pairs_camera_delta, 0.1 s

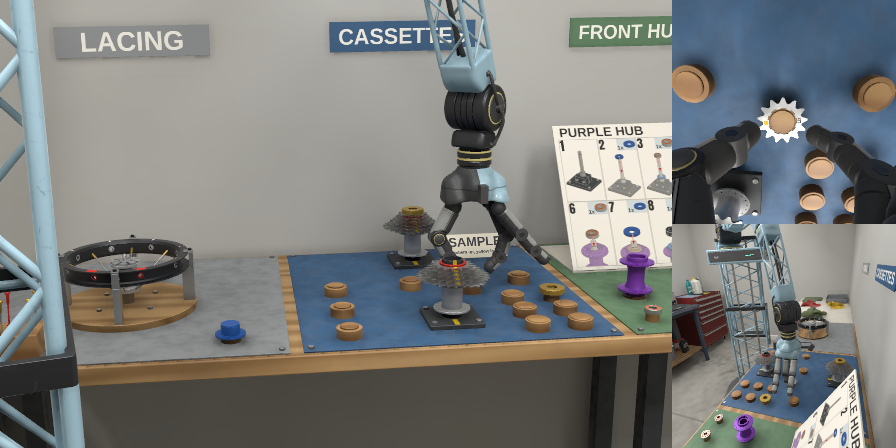R 244 68 1534, 2 97 24, 99 -5 12, 45, tips 0 -36 176, 30 125 157, 0 33 178, -30 122 160. Base. Camera 489, -2 -97 -24

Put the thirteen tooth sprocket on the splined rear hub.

position x=+0 y=+3 z=+0 grip=+1 thumb thumb_x=+0 thumb_y=+0 thumb_z=+0 index index_x=+0 index_y=+0 index_z=+0 middle middle_x=+0 middle_y=+0 middle_z=+0 ring ring_x=+0 ring_y=+4 ring_z=-4 | base forward=+0 left=+0 turn_left=+0.0
